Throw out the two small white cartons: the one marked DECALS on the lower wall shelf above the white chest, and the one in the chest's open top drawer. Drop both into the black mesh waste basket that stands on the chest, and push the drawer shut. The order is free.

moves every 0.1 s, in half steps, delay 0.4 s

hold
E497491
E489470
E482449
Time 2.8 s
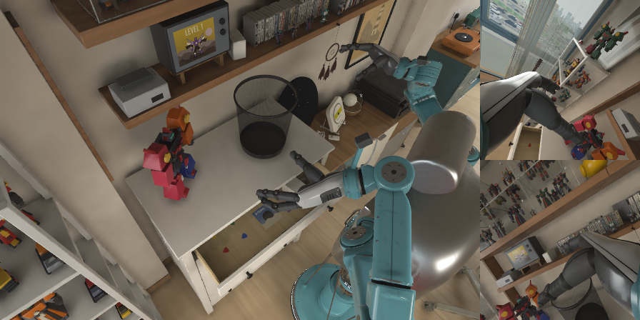C552 R582637458404517478474474593096t515488623i521606624m504606625e667691481 L517632348432530567563477574096t515512623i521394624m504394625e558646273

E479443
E485458
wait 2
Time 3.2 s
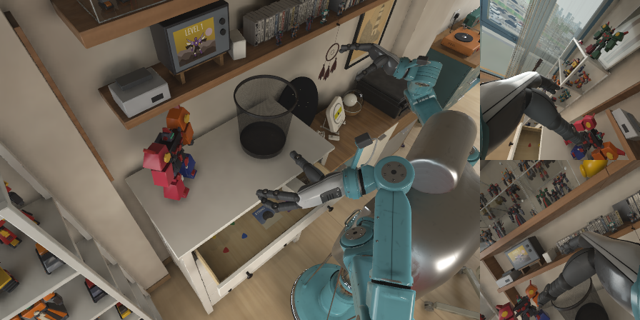C552 R582637458404517478474474593096t515488623i521606624m504606625e667691481 L517632348432529567563478574096t515512623i521394624m504394625e558646273

hold
hold
hold
hold
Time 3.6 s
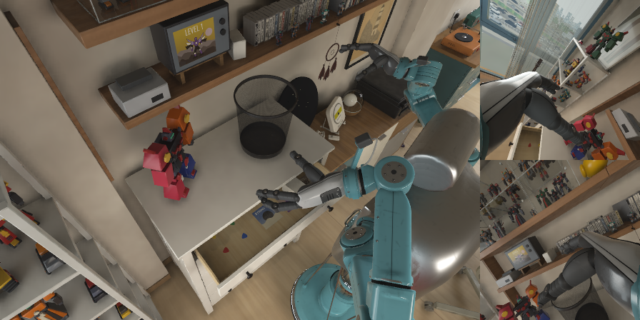C552 R582637458404517478474474593096t515488623i521606624m504606625e667691481 L517632348432529567563478574096t515512623i521394624m504394625e558646273

L485514498505498493500
L468530494511496485500
L445554492519492476500
L432576493525488468500e465534488
L435594499527486461500e468534491
L447602504528484456500e456538496
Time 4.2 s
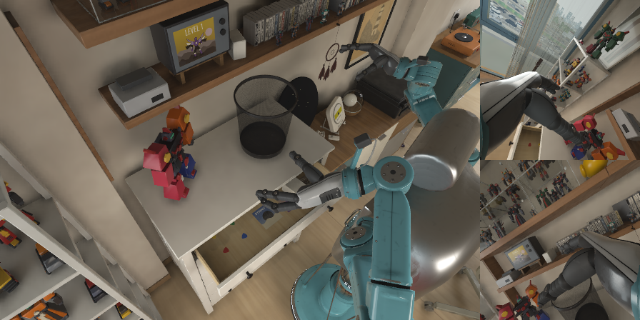C552 R583637459404517478474474593096t515488623i521606624m504606625e667691481 L516633348432530567562475574096t515512623i521394624m504394625e557647273

L460604512527484455500e449538502
L468606518524482455500
L480608523523480453500
L488606526521480455500
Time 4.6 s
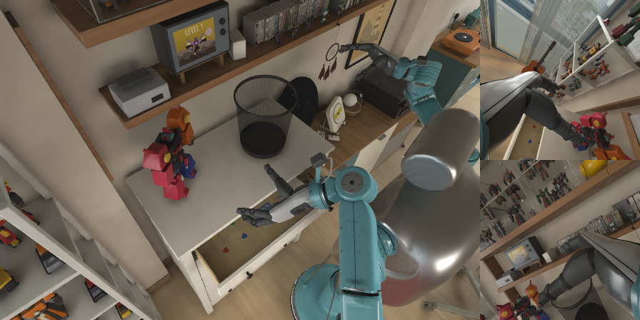C552 R582637458404517478474474593096t515488623i521606624m504606625e668691481 L503648347434534567549450572096t515512623i521394624m504394625e549654272

L497604530520480453500
L502604533517480453500
L508602536517478453500
L513602539514476453500
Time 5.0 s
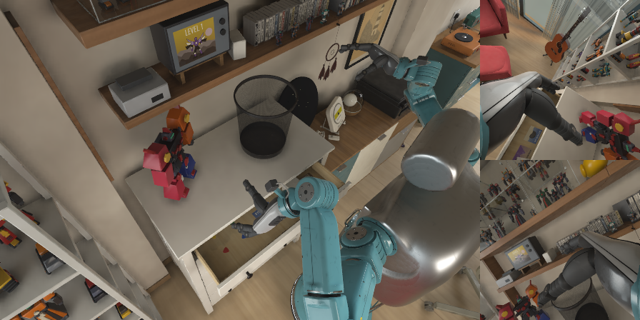C552 R582637458404517478474474593096t515488623i521606624m504606625e668691481 L496672351439542567518425564096t515512623i521394624m504394625e539662273

L519600542513476454500
L521600545512476453500
L528596550510474454500
L535594555509472455500
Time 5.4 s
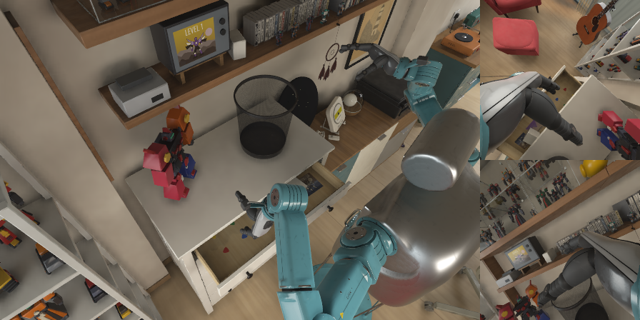C552 R582637458404517478474474593096t515488623i521606624m504606625e668691481 L497694358445553564481417553096t515512623i521394624m504394625e530668276

L540592561509470455500
L547590565507468457500e452636563
L554584570504466459500
L561578572504464462500
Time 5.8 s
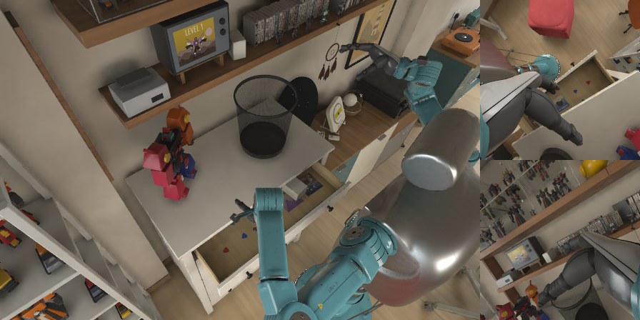C552 R583637458404517478474474593096t515488623i521606624m504606625e668691481 L502716367454566560445426539096t515512623i521394624m504394625e520677283

L566572575504462465500
L570566577504462468500
L574560579503462470500
L577556579505460472500
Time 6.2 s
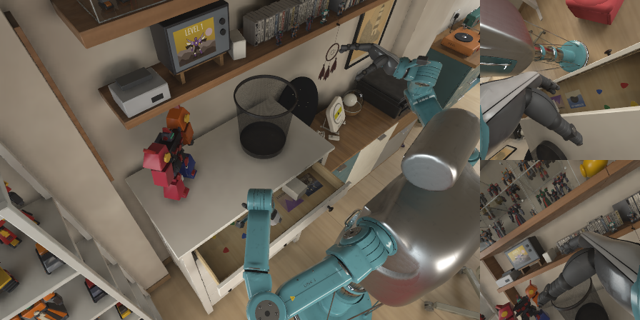C552 R582637458404517478474474593096t515488623i521606624m504606625e668691481 L512736381464577553417448519096t515512623i521394624m504394625e510703296

L578552580504460475500
L581548580503460479500
L581548580503460482500
L581548580505460485500
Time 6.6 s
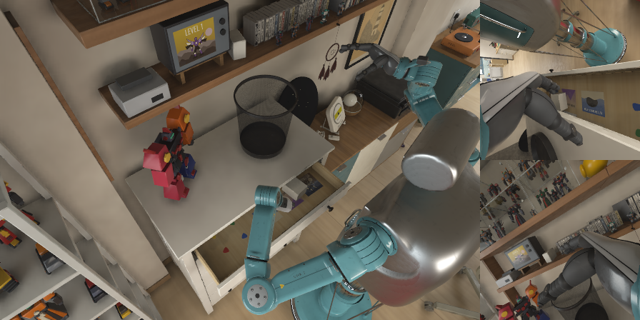C552 R582637458404517478474474593096t515488623i521606624m504606625e668691481 L527751397469584545405469492096t515512623i521394624m504394625e510723310

L578548580505462488500
L574548576505464490500
L564544567505468496500
L550538554504474499500
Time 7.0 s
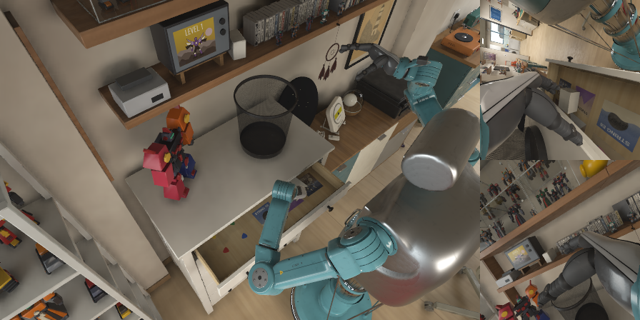C552 R582637458404517478474474593096t515488623i521606624m504606625e668691481 L545762414471588537408485464096t515512623i521394624m504394625e517739326

L534528539504482499500
L520522525503490500500
L509514513503494500500
L501508507
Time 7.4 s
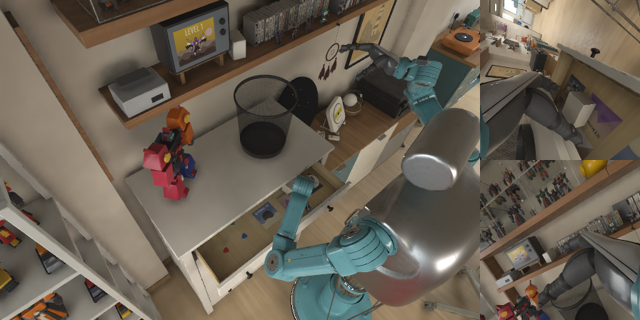C552 R582637459404517478474474593096t515488623i521606624m504606625e668691481 L561773430469589532420493440096t515512623i521394624m504394625e531752341

L500504503
hold
hold
L497510503t500498501i500502501m500503500
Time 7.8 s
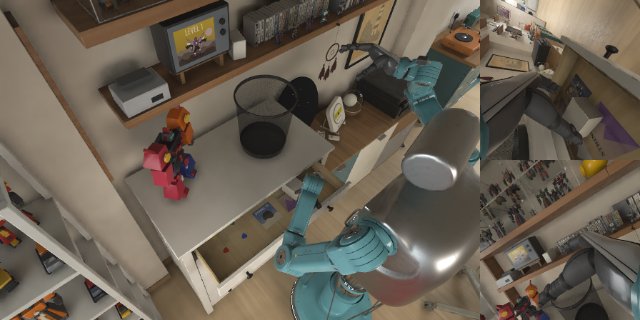C552 R582637458404517478474474593096t515488623i521606624m504606625e668691481 L566777436466589530426495433096t515512623i521394624m504394625e539756345

L491522505t500496501i500505501m500505500
L488534511500498500500m500505500
L485542513t500495501i500502501m500501500
L485542516t500499500m500501500
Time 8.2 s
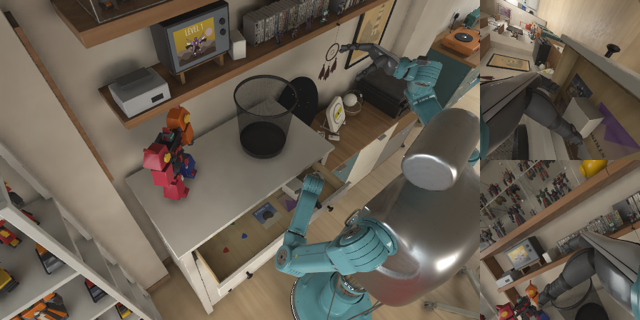C552 R582637458404517478474474593096t515488623i521606624m504606625e668691481 L566778437466589531426495432096t515512623i521394624m504394625e539756345

L483540517
L483536517i500501500e495498504
L483532515
L486524512
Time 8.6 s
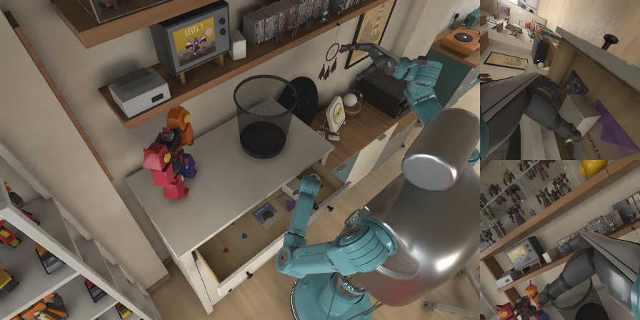C552 R582637458404517478474474593096t515488623i521606624m504606625e668691481 L564784439466589530427495432094t515507624i521399625m504399625e540757344

L494516508
L495506504
L498502501
hold
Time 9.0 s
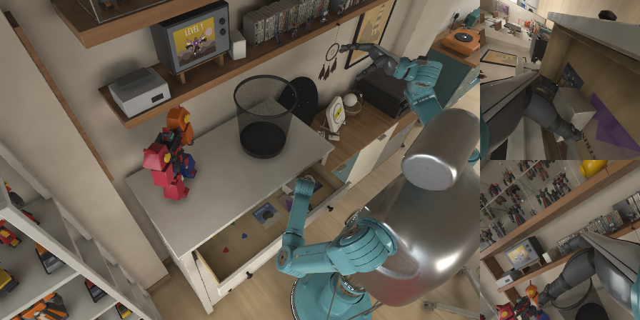C552 R582637458404517478474474593096t515488623i521606624m504606625e667691481 L560792442466589530427495432093t515507624i521400626m504399625e540757345

hold
Lt500496500i500502500m500503500
Lt500490500i500508500m500509500
Lt500487500i500511500m500512500
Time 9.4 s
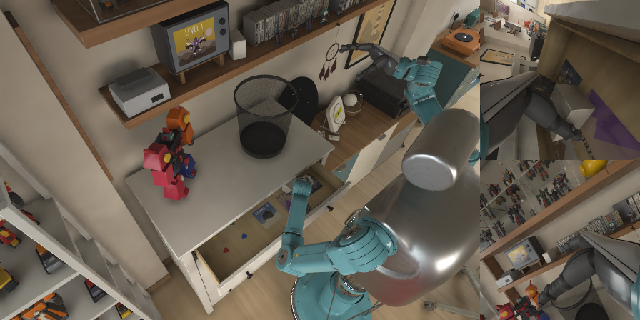C552 R582637458404517478474474593096t515488623i521606624m504606625e667691481 L559794443466589530427495432093t515507624i521400626m504399625e540757345

Lt500488500i500510500m500512500
Lt499487500i500510500m500512500
Lt499501500i500505500m500512500
Lt500492500i500502500m500501500
Lt501483499i500504500m500500499
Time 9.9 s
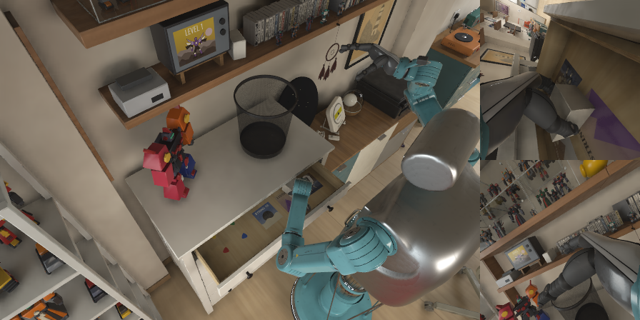C552 R582637458404517478474474593096t515488623i521606624m504606625e667691481 L559794443466589530427495432072t516496624i521409626m504409625e540757345

Lt501475498i500507500m500501499
Lt501480499i500510500m500505499
Lt501481498i500514499m500509499
hold
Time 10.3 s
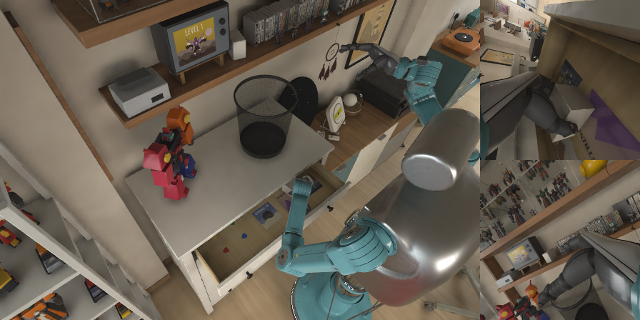C552 R582637458404517478474474593096t515488623i521606624m504606625e667691481 L559794443466589530427495432066t515495624i521413626m504414626e540757345

hold
L508490491
L518478481
L532460469500508500500
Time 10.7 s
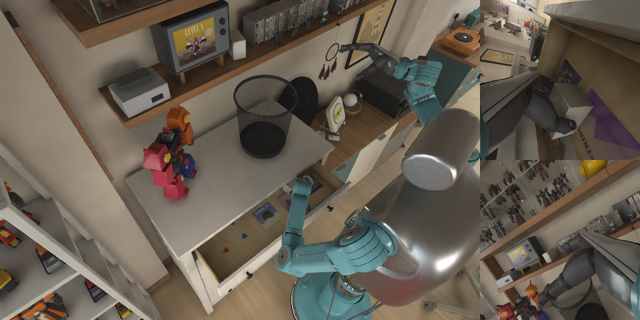C552 R582637458404517478474474593096t515488623i521606624m504606625e667691481 L559794443466589530427495432064t516491624i521412625m504412625e540757345

L542440460500516500500
L548420455503524500500e476486491
L548406455503530500500e467480502
L541396462504532502500e467474521
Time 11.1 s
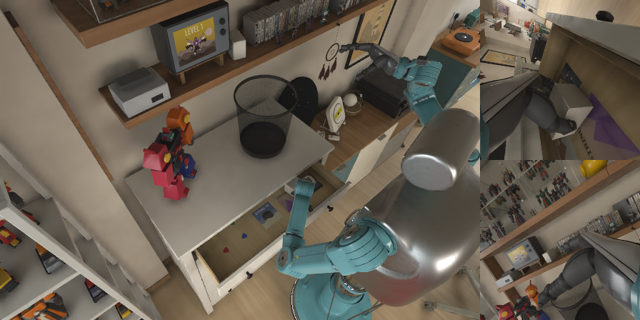C552 R582637459404517478474474593096t515488623i521606624m504606625e667691481 L562791441466589531427495432064t516491624i521413625m504413625e540757344

L533390471504530502500e469470538
L525384483501528502500e469462556
L517380493501528502500e471452570
L510378499501526502500e474444576
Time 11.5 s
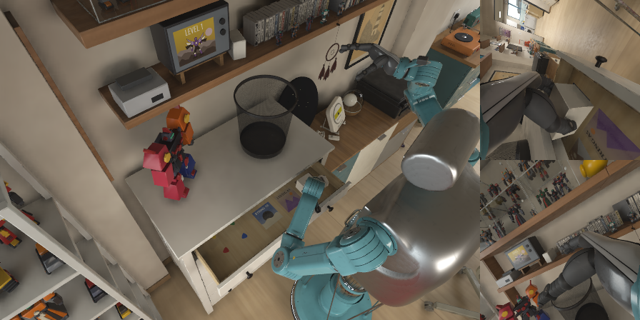C552 R582637458404517478474474593096t515488623i521606624m504606625e668691481 L572774431472588538415496447064t516491624i521413625m504413625e536755342

L505380506504522502500e476438579
L499380514504518502500e482430580
L493380519501514502500
L486382526501508502500
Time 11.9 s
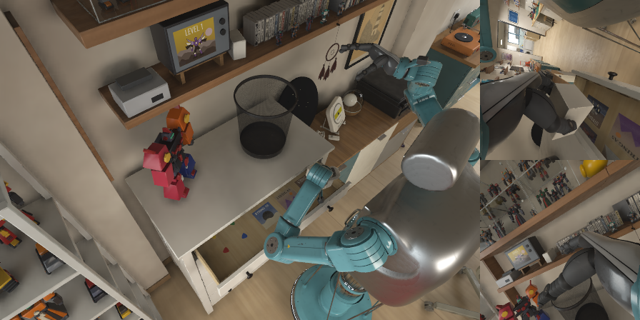C552 R582637458404517478474474593096t515488623i521606624m504606625e667691481 L577749428479587546406496465064t516491624i521413625m504413625e530747353

L480386531503504503500e481404557
L472390538503500503500e475392541
L463394543501496504500e484398533
L456402550501492504500e486398520
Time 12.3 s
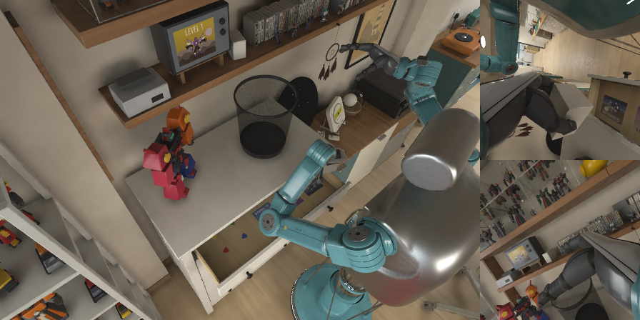C552 R582637459404517478474474593096t515488623i521606624m504606625e667691481 L577723432484585550403495477064t516491624i521413625m504413625e526733369

L449410558501488504500e491406514
L441420563501484504500e492406507
L435430568501482504500e501410507
L426440573501478504500e504416502
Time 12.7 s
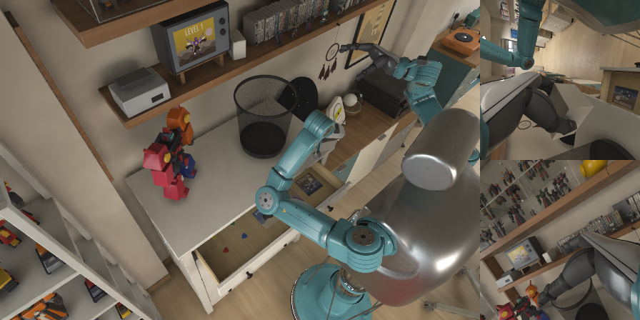C552 R582637458404517478474474593096t515488623i521606624m504606625e667691481 L570700440481584550403493476064t516491624i521413625m504413625e522711379

L424450577501476504500e517424507
L420466578501474504500
L420486581501472504500
L422510581500474506500
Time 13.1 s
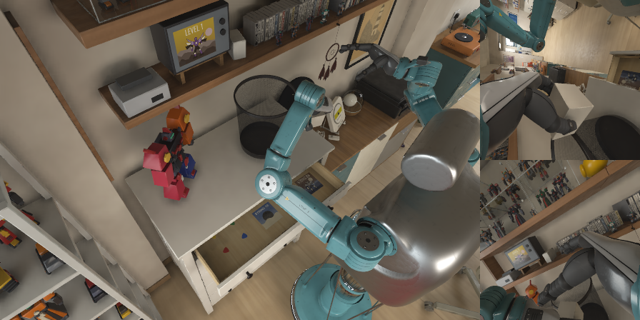C552 R582637458404517478474474593096t515488623i521606624m504606625e667691481 L556684454473584547407490465064t516491624i521413625m504413625e521691382

L427536575500478506500i499512500
L439564564501486504500
L450590555
L459608544
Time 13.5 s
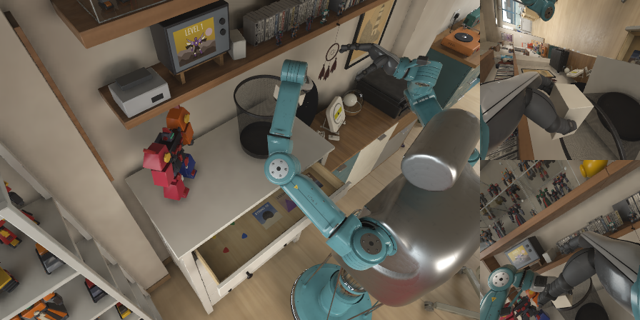C552 R582637458404517478474474593096t515488623i521606624m504606625e667691481 L539678471463584540415488448064t516491624i521413625m504413625e527676385

L469614535
L481604524
L491586514
L495562507
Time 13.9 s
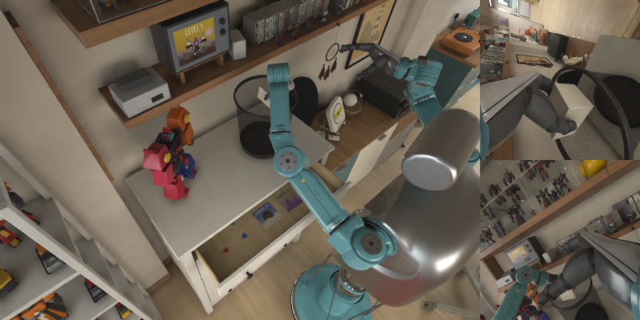C552 R583637458404517478474474593096t515488623i521606624m504606625e667691481 L527692483458583537420486441064t516491624i521412625m504413625e534677391

L497542505
L500520503
L501506502
hold
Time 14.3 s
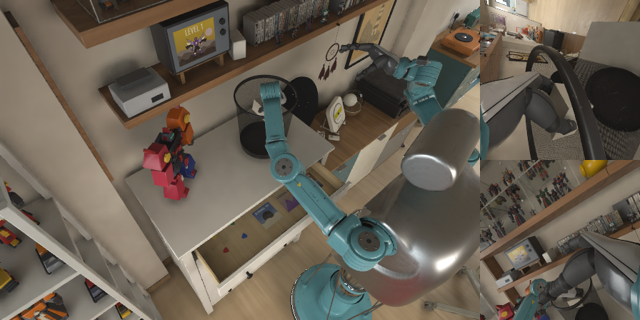C552 R583637459404517478474474593096t515488623i521606624m504606625e667691481 L523712488458583537420486441064t516491624i521412625m504413625e533688392

hold
Lt501485499i500509500m500506499
L500498500t500495500i500503500m500502500
L500496500t500501500i500499500m500499500
L502494499t500501500i500499500m500499500
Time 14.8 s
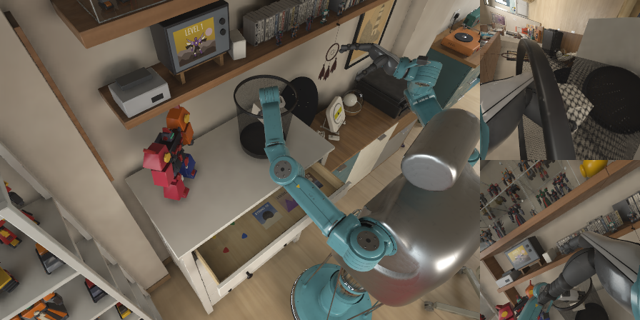C552 R582637458404517478474474593096t515488623i521606624m504606625e667691481 L523716488458583537420486441064t516491624i521412625m504413625e532691392

L500480497500500497500t500501500i500498500m500498500
L500462494503500495500t500502500i500498500m500498500
L501432489508500491500t500506500i500495500m500494500
L498406483512500487500t500512500i500490500m500490500
L495390476518498490500t499511500i500492500m500490500
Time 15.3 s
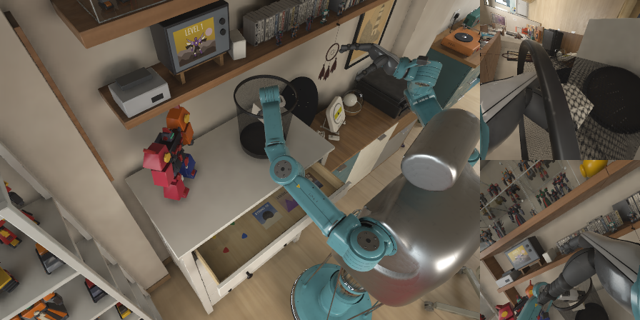C552 R582637459404517478474474593096t515488623i521606624m504606625e667691481 L523715488458583537420486441068t516494624i521411625m504411625e532691392

L489388470523494493500i500495500m500494500
L481392466530492498500i500499500
L471396464535490504500
L465400467542488511500e456508456
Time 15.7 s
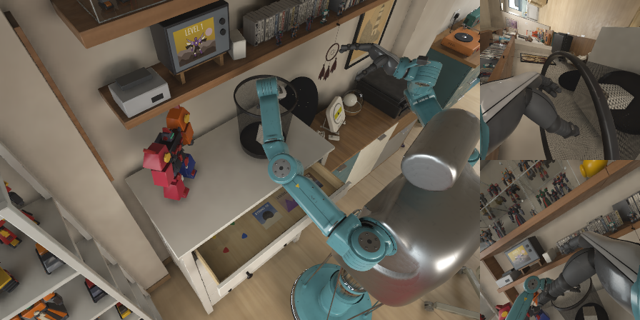C552 R583637459404517478474474593096t515488623i521606624m504606625e667691481 L523699486464583543420496441086t516503624i521402625m504403625e530685390

L461406471544488517500
L462414478545488521500
L461422486545488524500
L459430499542490524500
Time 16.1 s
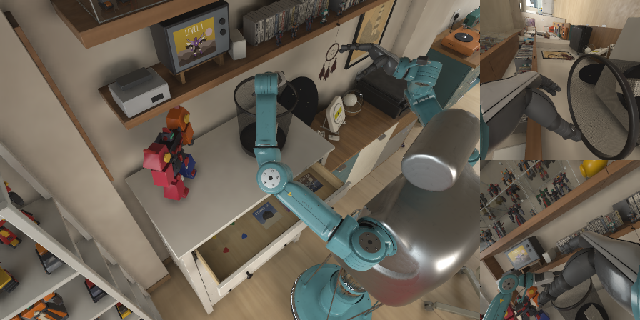C552 R582637458404517478474474593096t515488623i521606624m504606625e667691481 L518675479460571559424510436093t515507624i521400625m504399625e521682381

L457440514540490524500
L461462531534492523500
L470482542528494520500
L478494538522496516500
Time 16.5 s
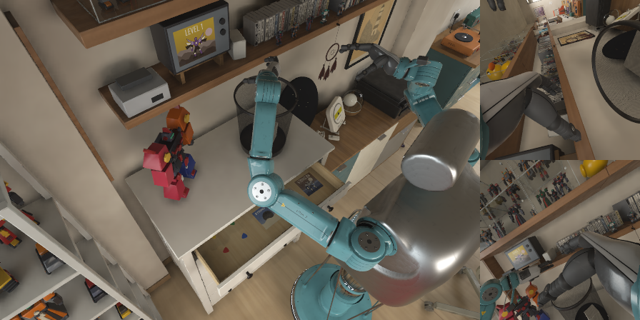C552 R582637458404517478474474593096t515488623i521606624m504606625e667691481 L509656476446541573427520435093t515507624i521400625m504399625e514685373

L485500529515496511500
L492502515508498506500
hold
hold
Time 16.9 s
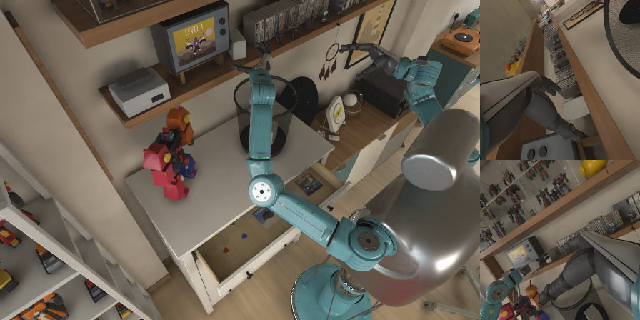C552 R582637459404517478474474593096t515488623i521606624m504606625e667691481 L501647482438514577427524436093t515507624i521400625m504399625e515688374

L496502511t500497500i500503500m500503500
L491504524501498502500t500495500i500505500m500505500
L486504536504496502500
L482504543504496502500t500495501i500503501m500501500
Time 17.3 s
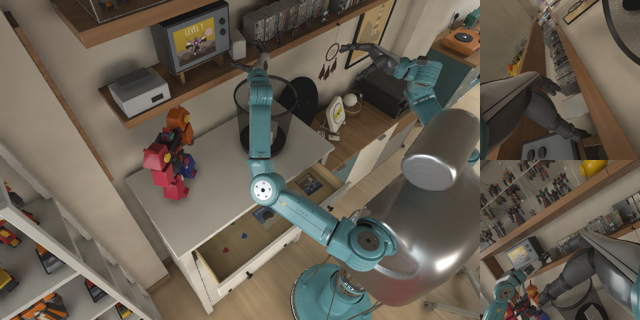C552 R582637458404517478474474593096t515488623i521606624m504606625e667691481 L500647485436508577427525437093t515507624i521400625m504399625e516689376

L481506546t500499500i500501500m500501500
L481506546501498502500
L483506541
L486504536i500499500
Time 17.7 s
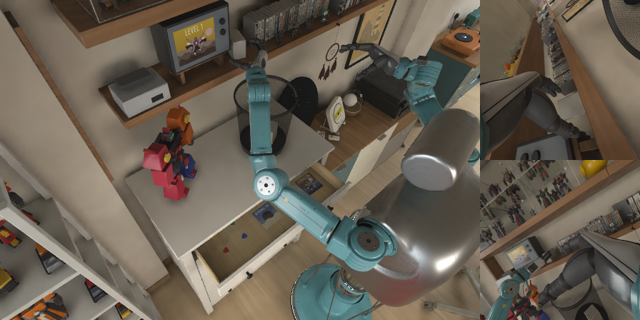C552 R582637458404517478474474593096t515488623i521606624m504606625e667691481 L497648491435506576427525436083t515502624i521404625m504404625e519688379

L488502526
L493504517
L497504508
hold
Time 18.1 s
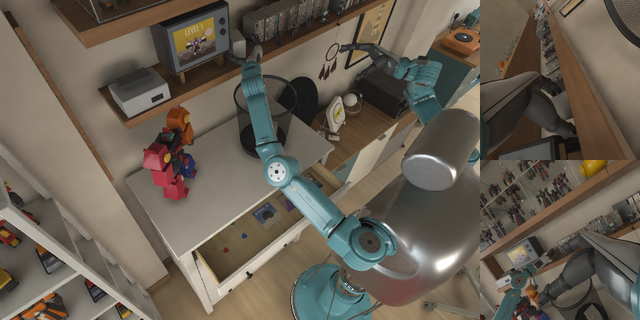C552 R582637459404517478474474593096t515488623i521606624m504606625e667691481 L494649500434505575428525435082t515501625i521405626m504404625e527682387

L500500500
hold
hold
Lt500498500i500502500m500503500
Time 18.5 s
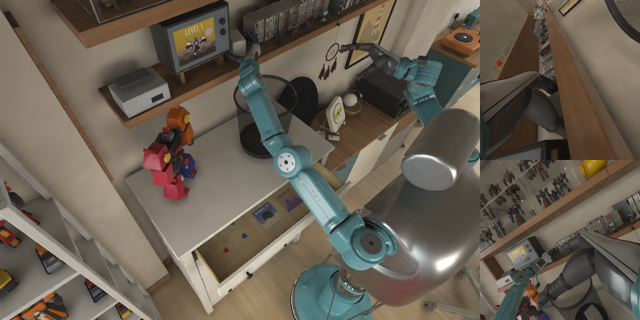C552 R583637458404517478474474593096t515488623i521606624m504606625e667691481 L492650503434505575428525435082t515502624i521405626m504404625e535676391

Lt500492500i500507500m500508500
Lt500489500i500511500m500512500
Lt500489500i500511500m500512500
Lt500489500i500511500m500512500
Lt500503500i500511500m500499500
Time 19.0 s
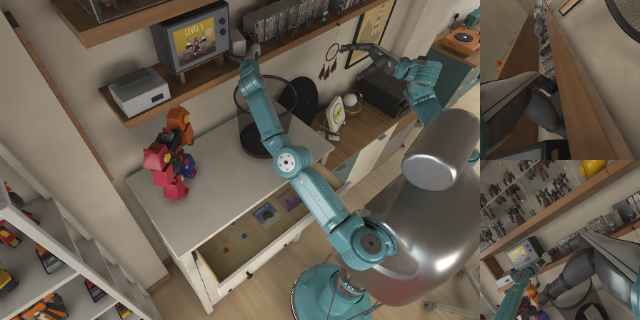C552 R582637458404517478474474593096t515488623i521606624m504606625e667691481 L493649503434505575428525435081t515501624i521405626m504405625e535676391

Li500512500
Lt500499500i500501500m500502500
Lt501488499i500502499m500507499
Lt501480498i500506498m500510498
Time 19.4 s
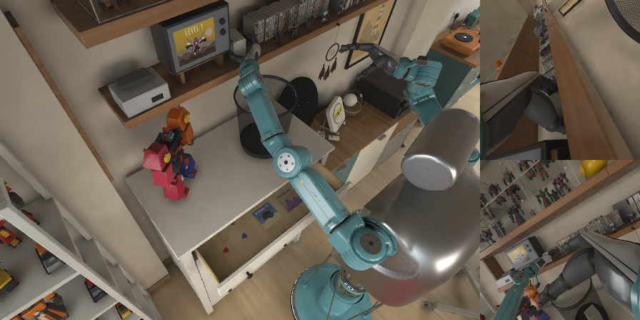C552 R582637458404517478474474593096t515488623i521606624m504606625e667691481 L492650503434505575428525435055t515489625i521418626m504419626e535676391

Lt501482498i500509498
Lt501481498i500512498m500509499
hold
Li499512498m501510499
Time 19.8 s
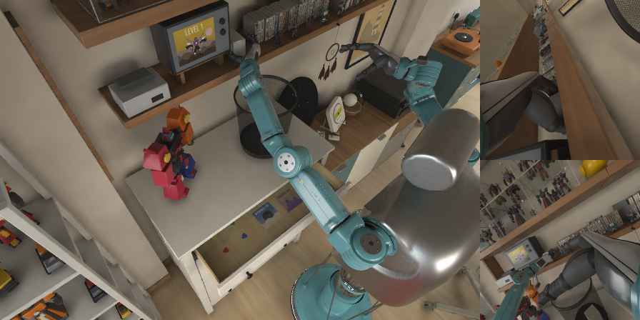C552 R582637458404517478474474593096t515488623i521606624m504606625e667691481 L492650503434505575428525435052t515489625i521425626m504420625e535676391

Lt501482497
hold
L503496500
L509488498
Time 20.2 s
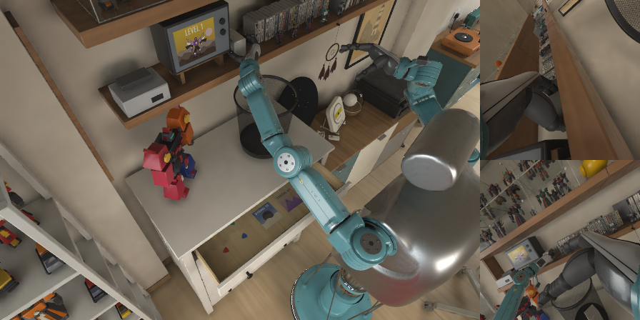C552 R582637458404517478474474593096t515488623i521606624m504606625e667691481 L492649503434505575428525435047t515486625i521426625m504421626e535676391

L517478493497502497500
L528470486493504495500
L542458472484508490500
L551452455474514486500
L555456441467516484500
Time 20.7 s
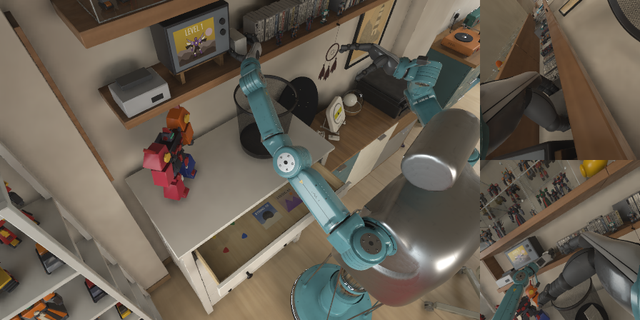C552 R582637459404517478474474593096t515488623i521606624m504606625e667691481 L494648503434505575428525435047t516486624i521426625m504422626e534676391

L556466430463518482500
L552476423463516482500
L550486421461516483500
L551508428461514486500
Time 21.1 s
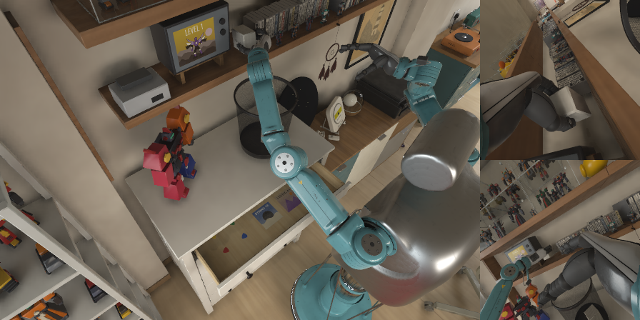C552 R582637459404517478474474593096t515488623i521606624m504606625e667691481 L503640496441521578425522437047t516486624i521426625m504422626e531671387

L551528440463512488500
L546558465462508490500
L539582490462506493500
L530604513462502496500t499481497i500511498m500508498
